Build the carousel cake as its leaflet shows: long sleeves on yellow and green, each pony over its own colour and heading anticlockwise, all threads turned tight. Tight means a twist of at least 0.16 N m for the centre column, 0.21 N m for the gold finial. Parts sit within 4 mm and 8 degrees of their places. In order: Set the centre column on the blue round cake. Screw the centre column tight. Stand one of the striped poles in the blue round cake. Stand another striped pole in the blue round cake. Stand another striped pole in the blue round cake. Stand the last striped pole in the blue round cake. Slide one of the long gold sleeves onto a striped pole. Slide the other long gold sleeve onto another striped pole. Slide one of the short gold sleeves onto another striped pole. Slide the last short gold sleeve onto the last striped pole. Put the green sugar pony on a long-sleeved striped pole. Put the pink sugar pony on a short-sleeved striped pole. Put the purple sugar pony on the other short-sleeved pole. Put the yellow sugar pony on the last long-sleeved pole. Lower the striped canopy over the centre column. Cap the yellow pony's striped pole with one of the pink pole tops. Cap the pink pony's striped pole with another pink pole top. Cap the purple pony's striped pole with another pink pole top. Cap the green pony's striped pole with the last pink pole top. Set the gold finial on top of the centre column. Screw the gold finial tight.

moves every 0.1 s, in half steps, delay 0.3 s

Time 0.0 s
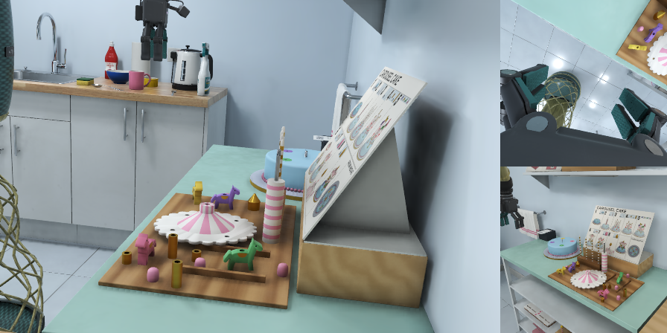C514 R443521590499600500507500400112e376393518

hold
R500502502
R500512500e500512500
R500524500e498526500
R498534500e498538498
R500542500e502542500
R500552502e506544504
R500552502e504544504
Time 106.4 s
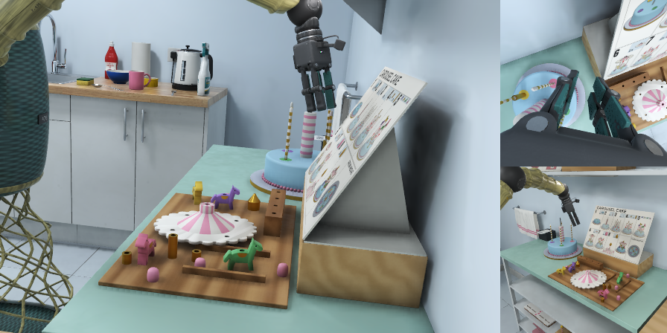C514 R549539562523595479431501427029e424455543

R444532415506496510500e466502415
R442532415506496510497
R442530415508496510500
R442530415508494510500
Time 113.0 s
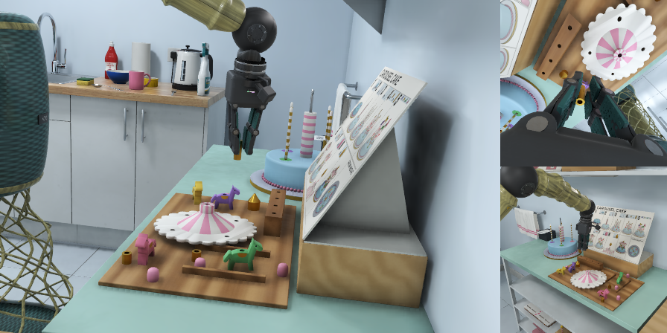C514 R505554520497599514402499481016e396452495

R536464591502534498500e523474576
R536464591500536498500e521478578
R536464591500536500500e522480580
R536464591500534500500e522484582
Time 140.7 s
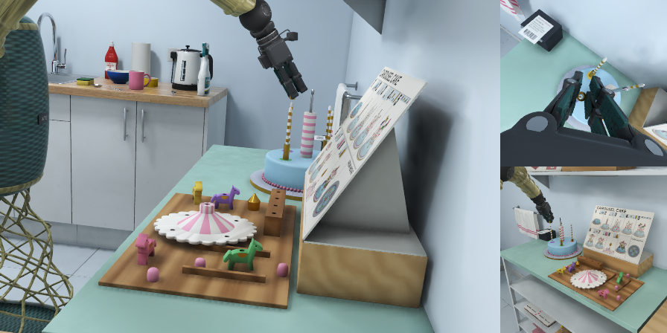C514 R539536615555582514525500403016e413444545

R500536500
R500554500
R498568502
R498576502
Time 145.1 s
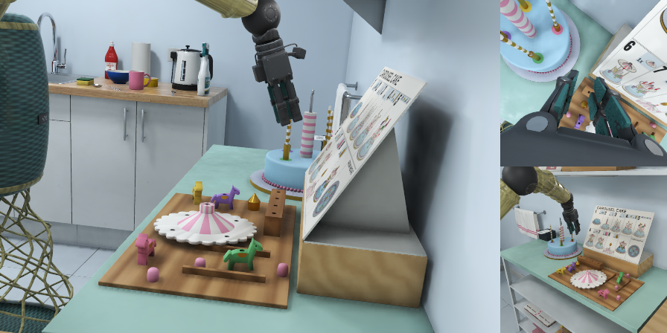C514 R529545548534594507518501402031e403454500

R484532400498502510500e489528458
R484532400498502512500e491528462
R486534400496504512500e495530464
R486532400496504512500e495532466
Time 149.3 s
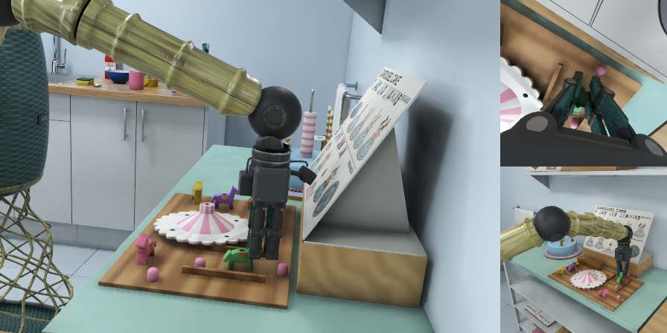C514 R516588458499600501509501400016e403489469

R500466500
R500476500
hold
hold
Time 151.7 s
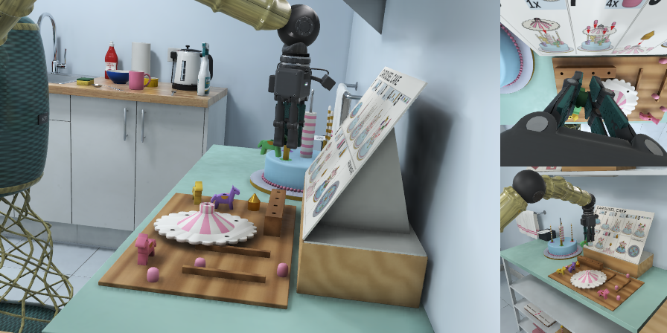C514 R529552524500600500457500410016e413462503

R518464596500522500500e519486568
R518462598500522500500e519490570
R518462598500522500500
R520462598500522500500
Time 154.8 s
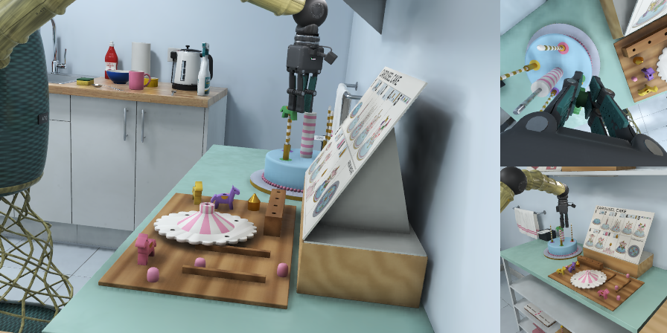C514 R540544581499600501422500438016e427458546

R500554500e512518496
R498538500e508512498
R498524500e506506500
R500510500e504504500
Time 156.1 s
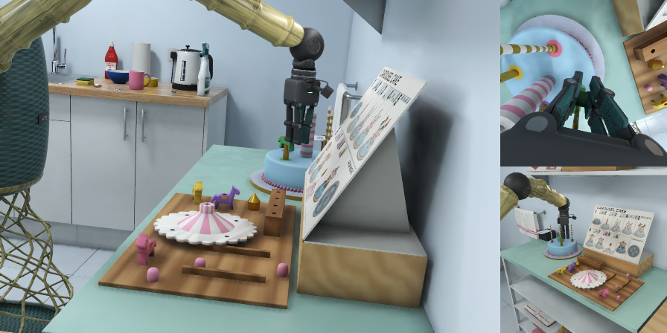C514 R539563581499600501422500438018e431464545

R500472502
R500442502
R498414500e482476502
R498406498e480474500
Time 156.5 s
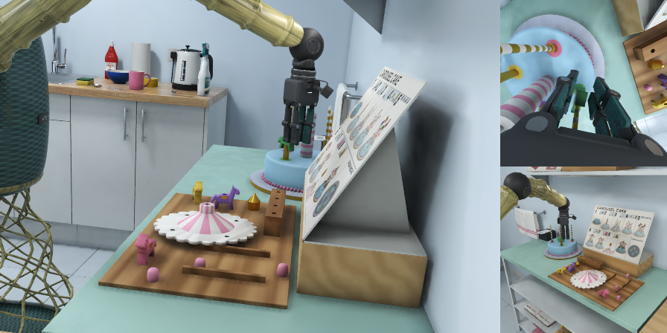C514 R539562581499600501422500438030e431464545

R492424484500504500500e480474492
R481456468498506500500e476474480
R467490443498510502500
R456512421500514502500
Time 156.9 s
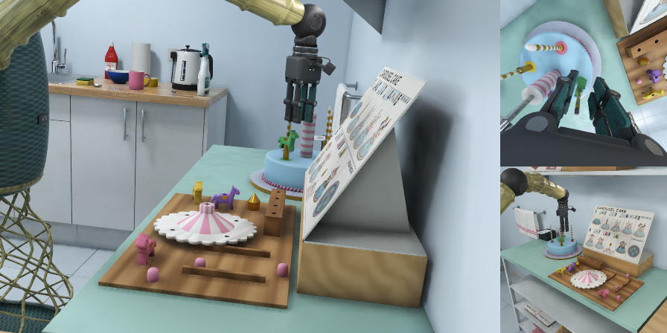C514 R539546581500600501422500438030e427459546

R450522413502516500500
R448524411500516500500e457472437
R446524413498516500500e457478439
R448524413500516500506
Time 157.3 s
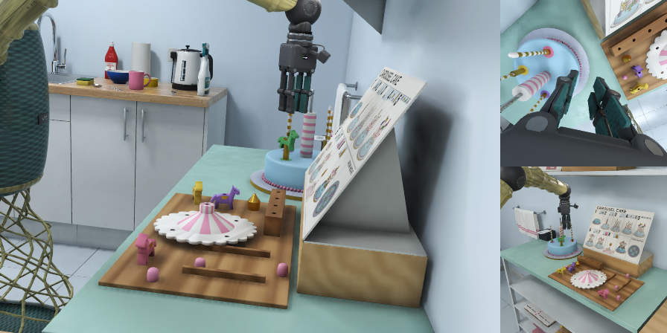C514 R532543566499600501416500445030e418451535

R448524411500516502500
R448522411500516502500
R450522413498516500500
R448522411498516500500e459490449
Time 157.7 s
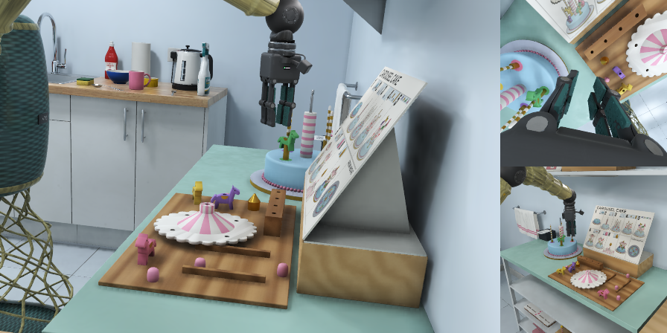C514 R521548550500600501411500454030e411448524

R448522411500516502500
R448526411500516502500
R450524413498516500500
R448522413498516500500e459498455
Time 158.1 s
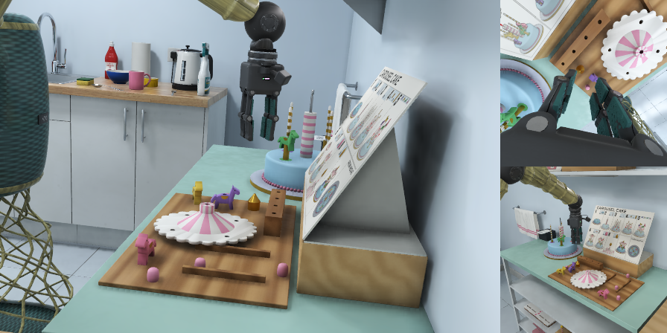C514 R510553530500600500406500466036e401444514

R448522413500516500500e461502451
R448524411500516502500e463502455
R450524411498516502500e463502461
R448524413498516500500
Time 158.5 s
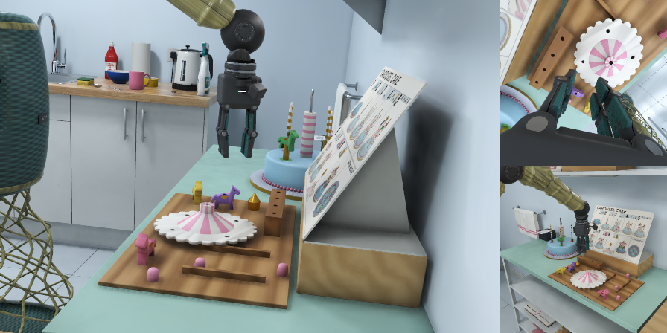C514 R497559508500600501402500479036e390444500

R448522413500516500500
R448522413500516500500e465506463
R450524413498516502500e465508463
R448524413498514502500e467510465
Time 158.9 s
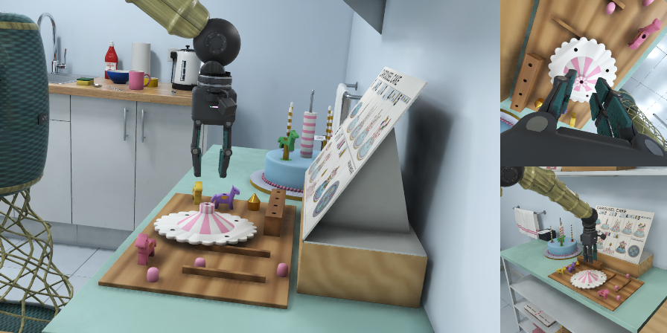C514 R486564488500600501400500491036e382444491

R448522413498516500500e467510467
R450522415498516500500e467512467
R455522423500514500500
R461518433500512500500
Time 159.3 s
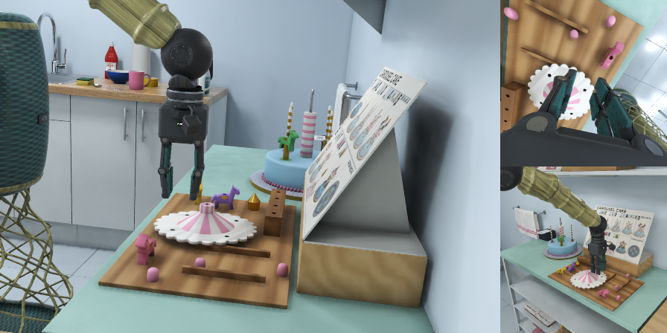C514 R475570468500600501400500503036e373447483

R471512453498508502500
R483506472498506502500
R494502488
hold
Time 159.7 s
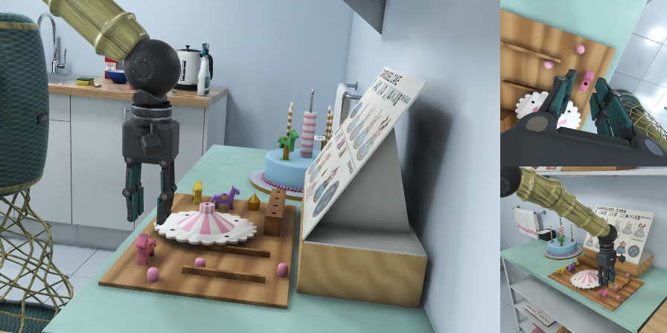C514 R466574453500600501401500512036e369449477

hold
R500498502
hold
hold
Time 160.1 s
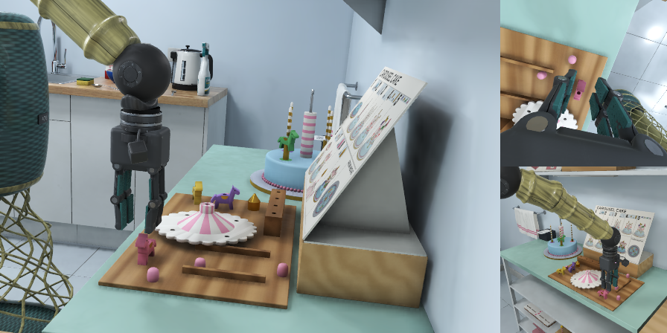C514 R464575449499600501401499515036e368449477

R500498502
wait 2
R500516502
R500536504e512516490
R500546502e514520488
R500542502e516516490
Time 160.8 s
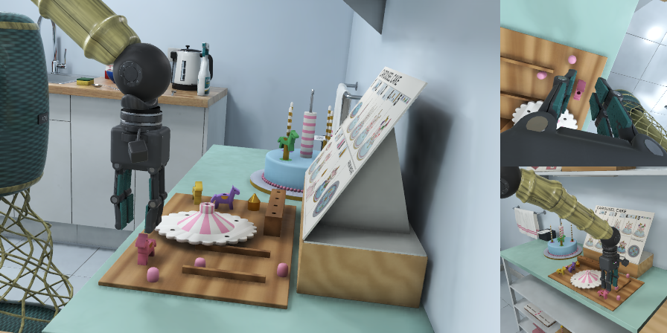C514 R464575449499600500401499515036e368449477

R500530502
R498520502
R498510502
hold
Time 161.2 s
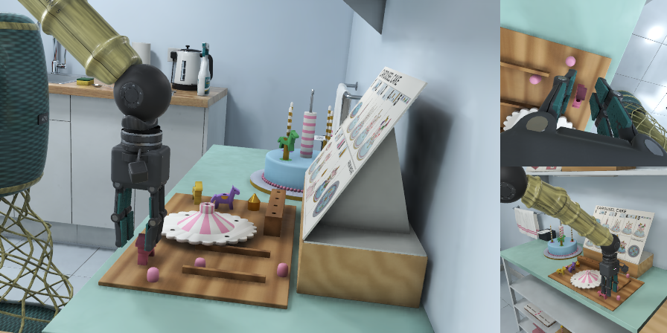C514 R464584450499600501401499515036e372453475

hold
R500498500500500498465
hold
R500498500500500500500
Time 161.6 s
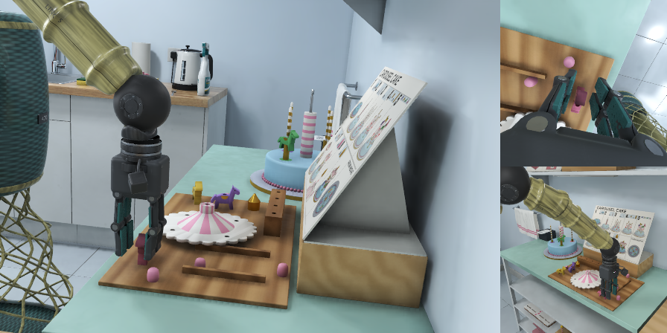C514 R464587450499600501401499515036e373454474

R500498502
R500496502
R500480502
R500464502
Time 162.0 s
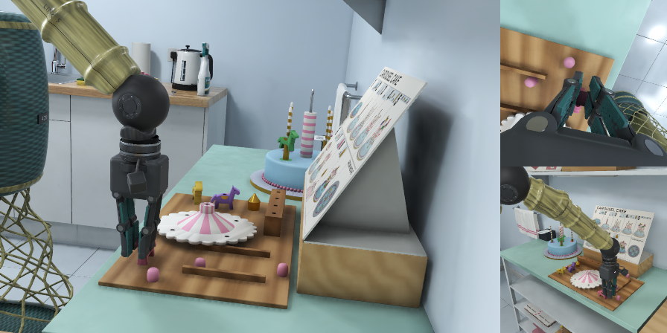C514 R464587450500600501401500515015e372454474

R498456502
R498458502e482488506
R500468502e486492504
R500478502e492494502
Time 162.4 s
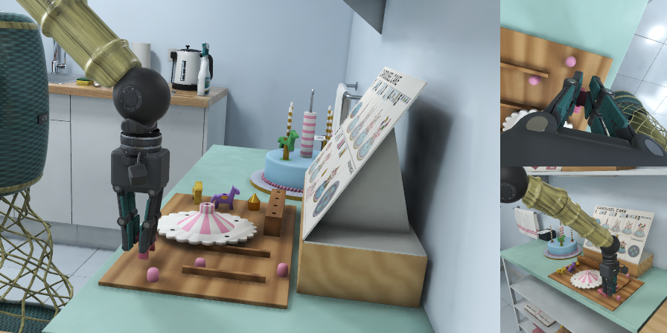C514 R464583450500600501401500515015e371452475

R500488502
hold
hold
R514492520504490500500
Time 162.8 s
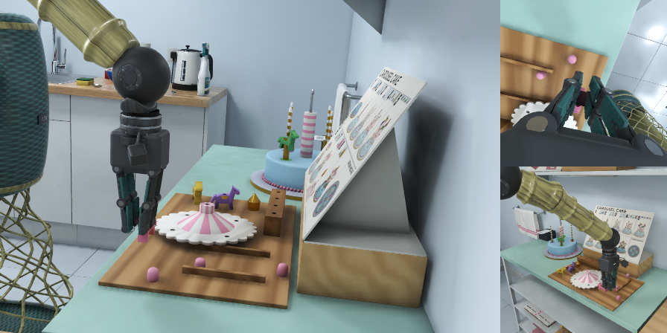C514 R464576450500600501401500515015e368450476

R531484543508480500500
R543480559510472502500e514518490
R549476569514468502500
R551476573516466502500
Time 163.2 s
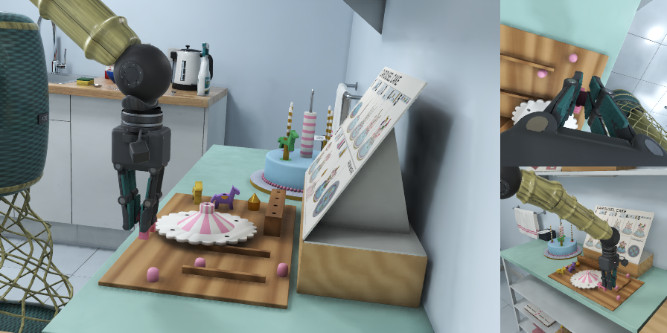C514 R465575451500600502401500512015e368450476

R551476573516466502500
R551476575516466504500e538526495
R551474575514466504500e544526499
R551474573514466504500e552524509
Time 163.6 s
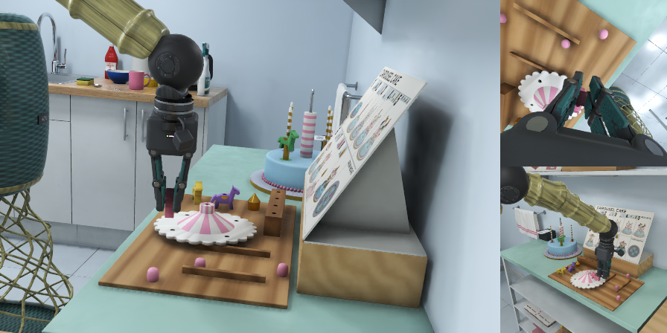C514 R477569468496599512401498486015e375455475

R553476573514466506500e558524517
R553474575512464506500e565522527
R553474577508464506500e565516537
R553474577504464504500e567512545
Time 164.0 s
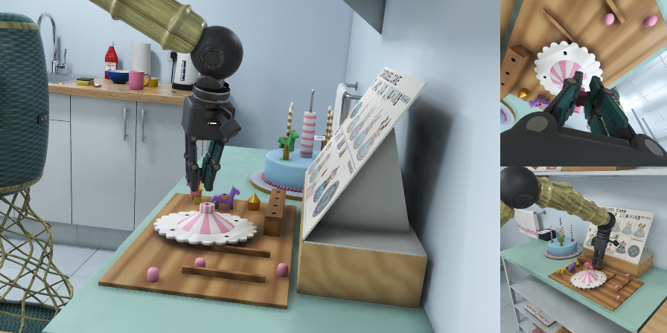C514 R487565481490597520407497463015e383459476

R556474579502464502500e565510551
R556474579500462500500e563508555
R556474579500462500500
R556474579500464500500
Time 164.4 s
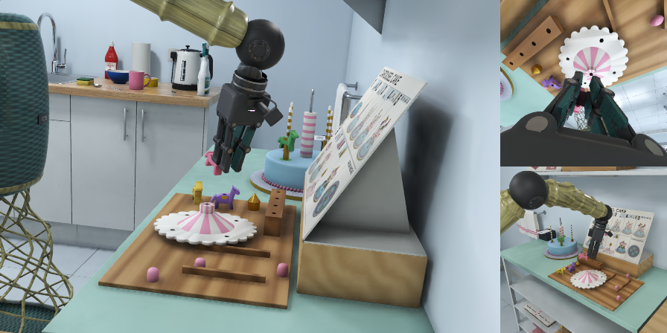C514 R499559498479595521421496439015e397462484

R556474579498464500500
R555474577498462500500
R555474577498462500500e557520567
R555474577500464500500e557524569
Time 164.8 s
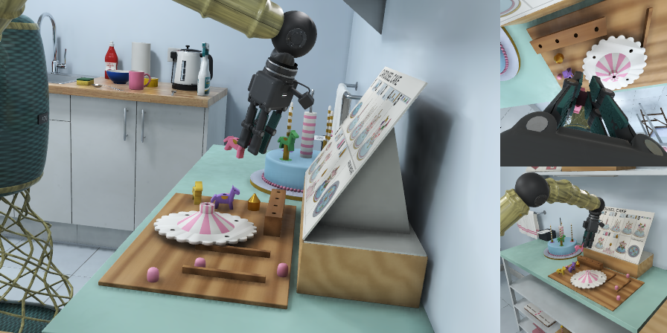C514 R513553517473595514444496417015e414465501

R555474577500464500500e555524575
R556474579498462500500e554528579
R556474579498462498500
R555476575498464494500
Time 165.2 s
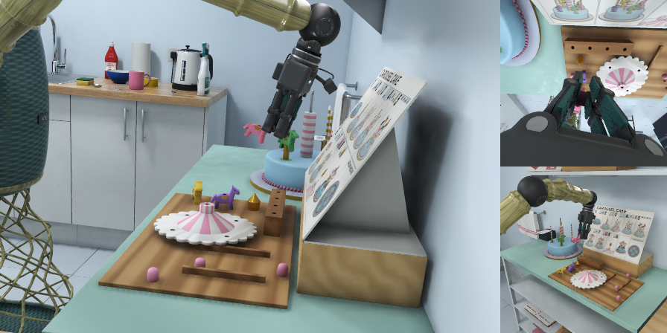C514 R525547533470595505470495405015e427470517

R553476571498464488500
R551478569498466484500
R551478567500466482500
R549478567502466482500
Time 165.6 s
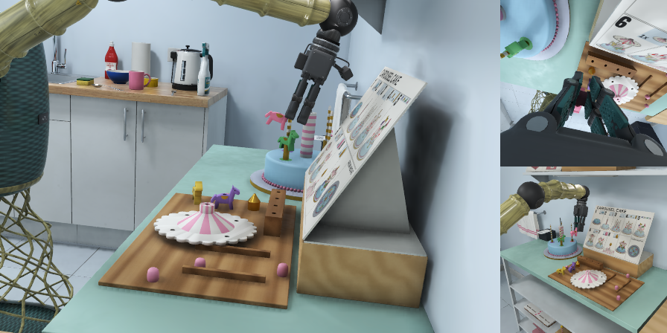C514 R538542550472596495498495400015e436475534

R549480565502468482500
R549480565504468482500
R551478567506466482500e515520538
R551478567506466482500
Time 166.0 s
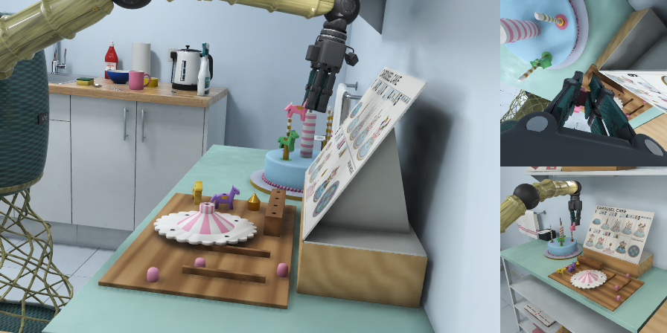C514 R549537565486599490523494403015e440477546

R549480565506468482500
R545484561508470484500
R539488553508474486500
R529492539506482488500
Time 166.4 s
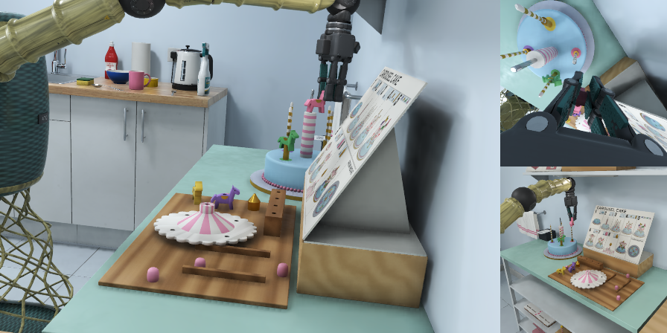C514 R559533578499600492543493410015e443481554

R517494528502488492500
R506496514
R502496508500498498500
R500498500
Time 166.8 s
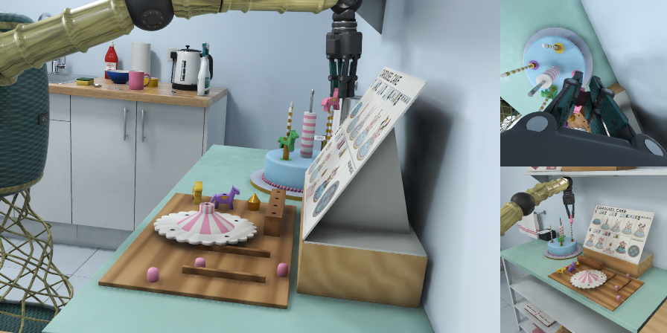C514 R568532589510600498560493420015e446488563

hold
hold
hold
Re500486490
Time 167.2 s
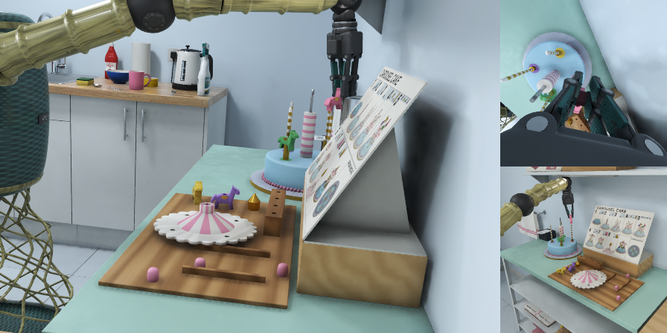C514 R569532591511599498561492421015e446488564

R498500500e500476484
Re500470484
Re500468486
Re500466486
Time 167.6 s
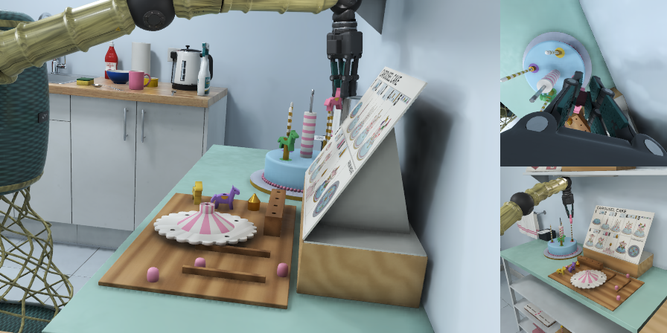C514 R569532591511599498561492421015e446487563

R500498500e500464486
Re500464488
Re500464488
Re500468490
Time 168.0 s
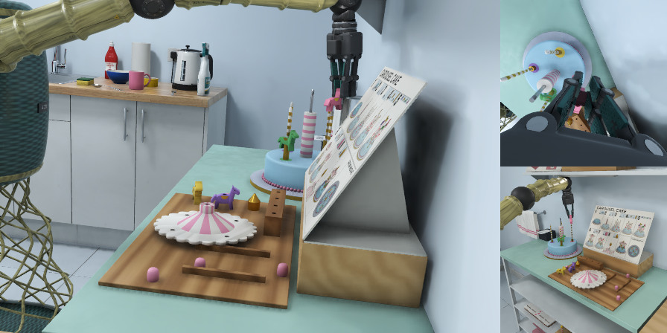C514 R568532591511599498561492421015e446481560

R500490500e500470492
Re500476492
R502486500
hold
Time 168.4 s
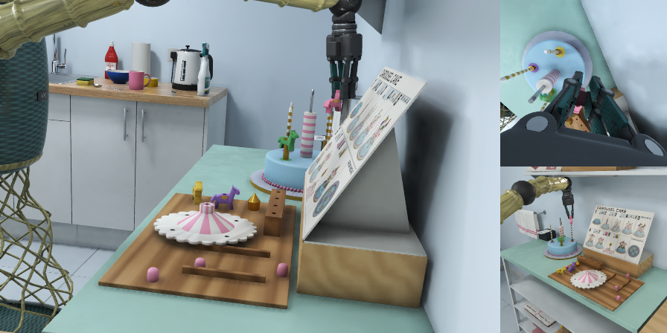C514 R568533591510599498561492421015e447474558

hold
R502484500
hold
hold
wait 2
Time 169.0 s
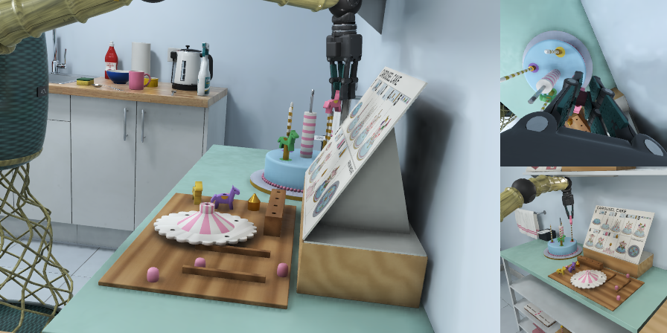C514 R568533591510599498561492421015e447472557

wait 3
R506490498502500508500
R508496498504500518500
R498500502500500500500
hold
hold
R500498500
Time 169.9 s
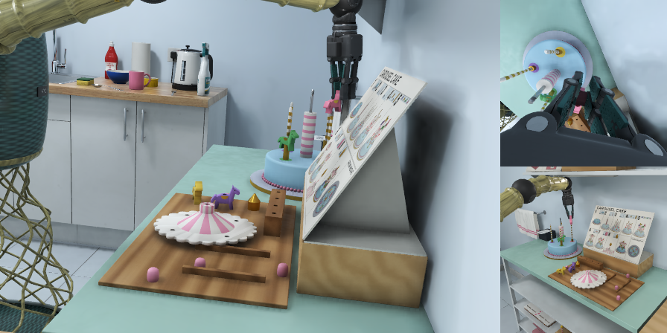C514 R568533591510600498561493421015e447472557

hold
R500500500
R496504498
R494508496
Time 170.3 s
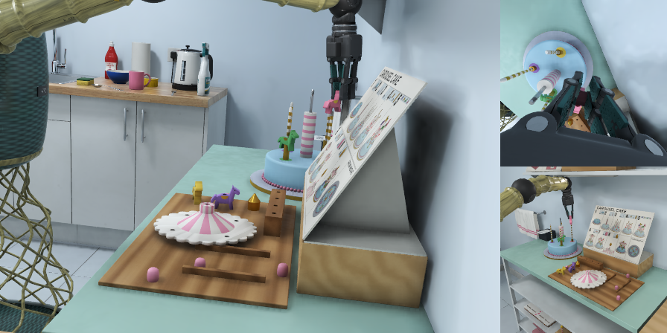C514 R568533591510600498561493421015e447472557

hold
hold
hold
R502500500500500506500
